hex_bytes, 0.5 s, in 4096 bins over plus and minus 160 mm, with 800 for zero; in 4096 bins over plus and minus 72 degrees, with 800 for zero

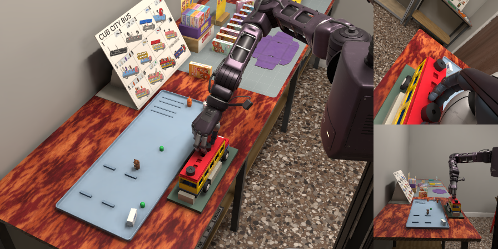R 64 866 898, 1 100 0, -65 1 -76, 31, tips 13 18 104, 20 61 105, 5 62 106, -8 34 55, -18 34 49. Base. Camera 987, 0 66 75, 100 0 0

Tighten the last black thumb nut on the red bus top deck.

7F17F57F67FF7FC5379CC80080080080080080080080080080080080080B7F4808800800800
